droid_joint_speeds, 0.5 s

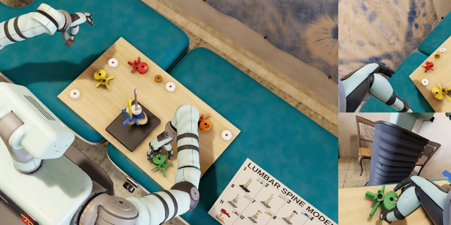R joints 43 25 -44 70 134 -141 -29, 360 -152 762, -31 -31 -90, -71 70 0, 38, tips 13 5 104, 13 73 105, 5 37 62. L joints 34 56 -11 125 86 -118 83, 470 275 1007, 0 0 -100, -100 0 0, 81, tips 13 10 103, 18 -89 104, 3 -89 105. Torso joints 262. Camera -39 -423 2339, 33 21 -92, 62 -78 4

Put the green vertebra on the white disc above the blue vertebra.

[-0.01, -0.04, 0.02, -0.06, -0.06, 0.01, -0.05, 0.60, -0.002, 0.005, 0.000, 0.000, -0.006, 0.000, 0.000, 0.000, 0.003, 0.00, 0.00, 0.00, 0.00, 0.00, 0.00, 0.00, 0.00, 0.000, 0.000, 0.000, 0.000, 0.000, 0.000, 0.000, 0.000, 0.000, 0.000]
